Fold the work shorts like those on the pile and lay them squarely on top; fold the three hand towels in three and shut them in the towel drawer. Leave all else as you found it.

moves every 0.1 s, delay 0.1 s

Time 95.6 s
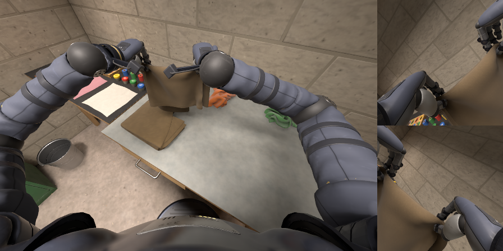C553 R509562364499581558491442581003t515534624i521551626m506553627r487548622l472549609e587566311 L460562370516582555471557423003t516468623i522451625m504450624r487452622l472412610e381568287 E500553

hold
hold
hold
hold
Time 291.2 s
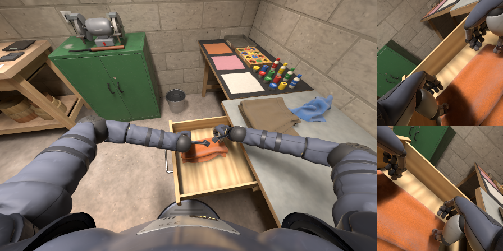C553 R544665350500600500472500596035t515522624i521572625m504572625r487573622l472575609e613586285 L499665341500600500497500400035t515478624i521428625m504428625r487427622l472425609e423585309 E500553

L500502502
hold
hold
R501505498e499499501 L500504497
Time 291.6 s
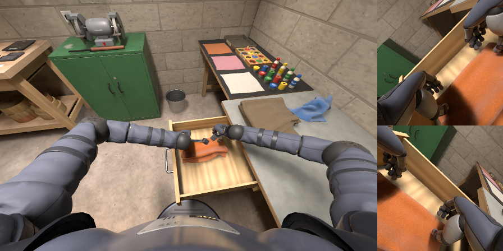C553 R543665352500600500472499596035t515522624i521572625m504572625r487573622l472575609e612587286 L498666342500600499497499400036t515479624i521428625m504428625r487427622l472425609e423585309 E500553

R501510495 L500509494501500500500
R501512495 L501511493
R500512494 L501511494
R500507497 L500507496
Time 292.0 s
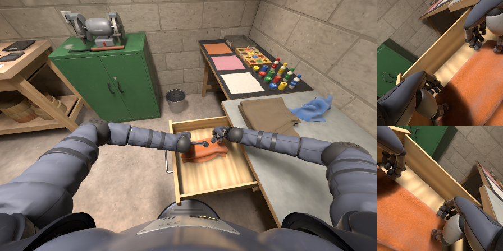C553 R544669350500600501472499596035t515522624i521572625m504572625r487573622l472575609e612588285 L499669341500600500497500400036t515479624i521428625m504428625r487427622l472425609e424588308 E500553

hold
R500500500
R500500500499500499500
hold
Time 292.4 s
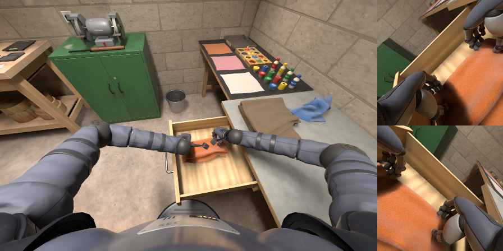C553 R544671350500600501472499596035t515522624i521572625m504572625r487573622l472575609e612589285 L499670340500600500497500400036t515479624i521428625m504428625r487427622l472425609e424589307 E500553

R500500500500500500500t501499500 Lm500499501
hold
hold
Rt500499500
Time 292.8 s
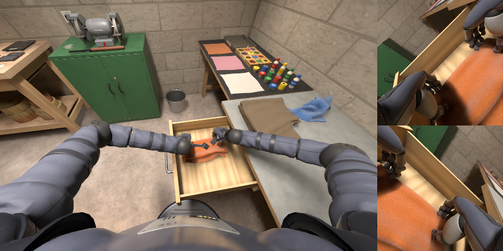C553 R544671350500600500472500596035t515522624i521572625m504572625r487573622l472575609e612589285 L499670340500600500497500400036t515479624i521428625m504427625r487427622l472425609e424589307 E500553

R500501500 L500502500
R500502500
R500503500 Lt501500501
L500501500
L500502500m500501499
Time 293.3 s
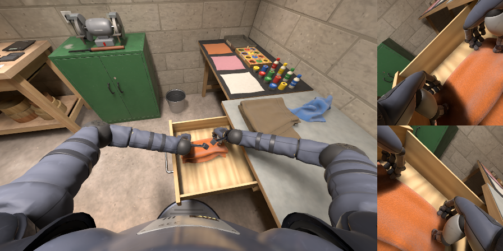C553 R544671350500600500472500596036t515521624i521572625m504572625r487573622l472575609e612589285 L499671340500600500497500400036t515479624i521428625m504427626r487427622l472425609e424589307 E500553

R500501500
R500502500 Lt500501500
hold
Lt500501499
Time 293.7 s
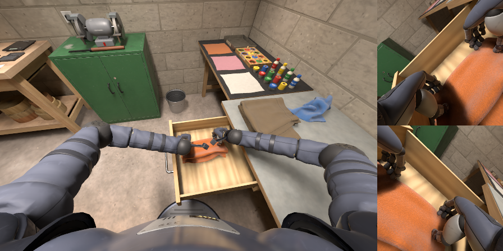C553 R544672350500600500472500596036t515521624i521572625m504572625r487573622l472575609e612589285 L499671340500600500497500400035t515478625i521428625m504428625r487427622l472425609e424589307 E500553

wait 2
Rt500499501 L500501500
L500502500
R500502500
L500502500
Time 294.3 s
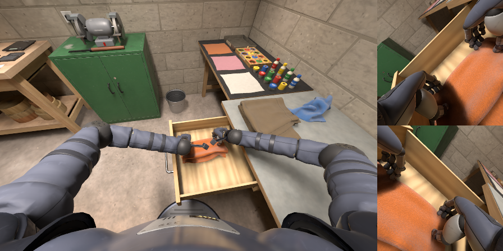C553 R544672350500600500472500596035t515522625i521572625m504572625r487573622l472575609e612589285 L499672340500600500497500400036t515479624i521428625m504428625r487427622l472425609e424590307 E500553

L500502500
L500502500t500501501
Rt500498500 L500502500
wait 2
Lt501501500
Rt500504500i500497500m500496500r500495500l500496500 Lt501496500i500505500m500504500r500504500l500504500
Rt500505500 Lt500495500r500505500l500505500
Rt500506499i500497500m500495500r500495500l501495500 Li500506500m500504500r500505500l500505500
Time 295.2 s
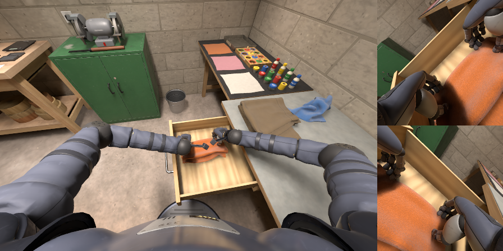C553 R544672350500600500472500596032t515523625i521570625m504569625r487570622l472572609e611589285 L499672340500600500497500400031t515477625i521431626m504431625r487430622l472428609e425590307 E500553

R500503500t500506499i500497500m500495500r500495500l501495500 Lt500494500i500506500m500504500r500505500l500505500
Rt500505500i500497501m500495500r500495500l500495500 Lt501494500i500506500m500505501r500505500l500505500
Ri500497500m500495500r500494500l500495500 L499503501t501493499i500506499m500505500r500505500l500505500
Rt501505500i500495500m500495500r500494500l500494500 Lt501493500i500507500m500505500r500506500l500505500
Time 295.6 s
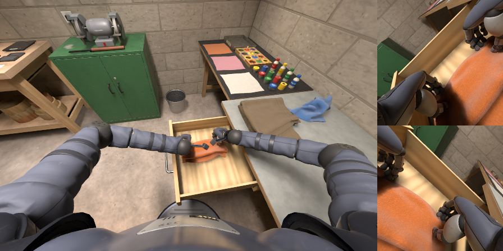C553 R544672350500600500472500596025t514526625i521567626m504564625r487564622l472567610e611589285 L499672340500600500497500400024t514475625i521437626m504435626r487435622l472434609e425590308 E500553

Rt501506500i500495500m500495500r500494500l500494500 Lt500493500i500506500m500506500r500506500l500505500
R501502501t501507500i500495500m500495500r500494500l500494500 L500502501t500499500i500506500m500505500r500506500l501505500
Rt501507500i500495500m500495500r500494500l500494500 Li500508499m500506499r500506500l501505500
Rt500508499i500494500m500495500r500494500l500494500 Li500508499m500506499r500506499l500505500
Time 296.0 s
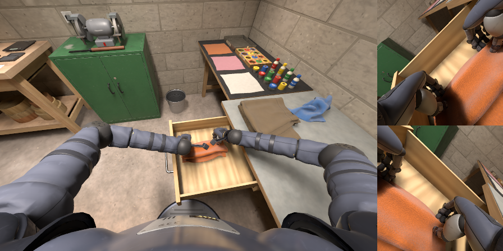C553 R544672350500600500472500596015t515529625i521560626m504558626r487556622l472558610e612589285 L499672340500600500497500400015t514473625i521444626m504442626r487443622l473441609e425590308 E500553

Rt500504499i500494500m500494500r500494500l500494500 Li500507499m500506500r500507499l500505500
Ri500494500m500494500r500494499l500494500 Lt501498499i500507498m500505500r500506500l500505500
Ri500493499m500494499r500495499l501495499 Lm500505500r501506500l500505500
Ri500493499m500493499 Lm500506499r501505500l500505500
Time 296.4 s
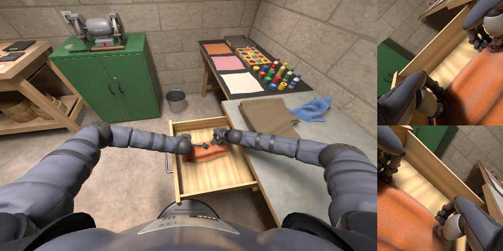C553 R544672350500600500472500596009t515529625i521555626m504552626r487549622l472550609e612589285 L499672340500600500497500400010t514474625i522450625m504448626r487449622l472448609e425590307 E500553

Ri500493499 Lm500506500
Rt500506499m500497499 L499503499t502483497i498506498m500503498
R501503499t502519495i499492497m500495497 Lt503471491i498513495m501505496
Rt503532489i498487494m501491495 Lt504462484i497519491m501509494
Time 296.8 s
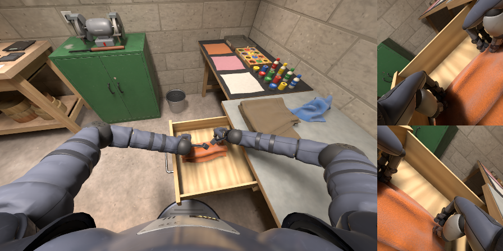C553 R544671350500600500472500596005t515529625i521549625m504550626r487548621l473549609e611589285 L499672340500600500497500400004t515470624i522451625m504450625r488452622l472451609e425590307 E500553

Rt505540482i498482491m501488493 Lt504465485
Lt504465485i496518491m501511495r500501499
Rt505538483 Li496519491
Rm498488494 Lt504465484i497520490m500512494
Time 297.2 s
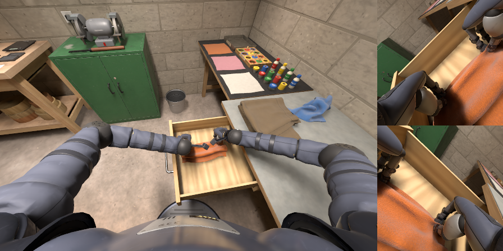C553 R544671350500600500472500596002t515533625i520550625m508550626r487548621l473549609e611589285 L499672340500600500497500400002t515467624i522451625m507450626r488453622l472451609e425590307 E500553

hold
Lm499512494
Lt505464484
hold
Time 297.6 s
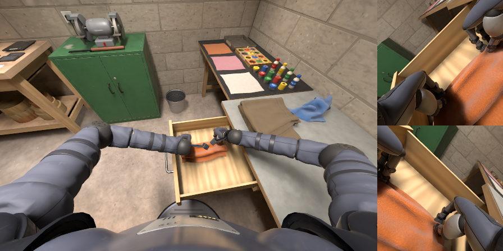C553 R544671350500600500472500596002t515534625i521550626m508551627r487548621l473549609e611589285 L499672340500600500497500400001t515467624i521451625m503452626r488453621l472451609e425590307 E500553

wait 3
R500502500
R501497499 L499498500
R501491498498500500500 L498492499499500500500
R501484496498500499500 L498484497498499500500
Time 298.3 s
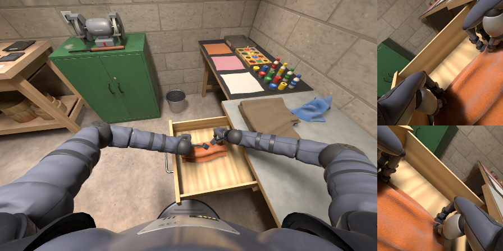C553 R544671350500600500472500596002t515534625i521550626m508551627r487548621l473549609e612589285 L499671340500600500497500400000t515466624i521451625m504451626r488453621l472451609e424589307 E500553

R501478494498500499500 L499478495497499500500
R502475492497500499500 L501475493497500501500
R503474490497500499500 L501474491497500501500e497485506
R503475487497500499500 L502475488497500500500e497485506
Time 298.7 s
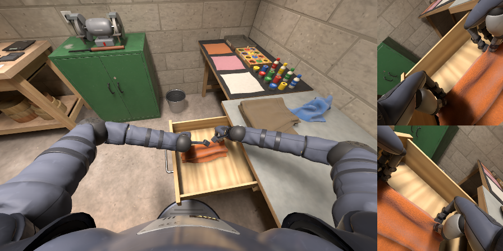C553 R544663347501600497472504596002t515534625i521550626m508551627r487547621l473549609e615585285 L499663337500600496498496400000t515466624i521451625m504451626r488453621l472451609e422586308 E500553

R503476485496500499500 L502476486497500500500
R503476483496500499500 L502477485497500500500
R503477483497500499500 L502478484497500500500
R503479483498500499500 L503480484497500500500
